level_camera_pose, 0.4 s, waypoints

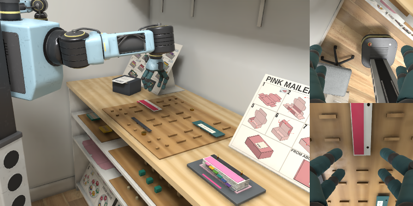R 14 417 1283, 0 100 -2, 85 1 53, 54, tips 19 -35 131, 19 35 131, -19 35 131, -19 -35 131. L -516 301 1378, 0 100 0, 92 0 -39, 112, tips 19 66 131, 19 -66 131, -19 -66 131, -19 66 131. Base. Camera 538, 1 36 93, 100 -4 0
R504604571500600498585501553054t500500500i500500500m500500500r500500500 L371575594500600500592500461112t500500500i500500500m500500500r500500500 B500500500

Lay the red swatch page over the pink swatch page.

R498618581500600499585501553054
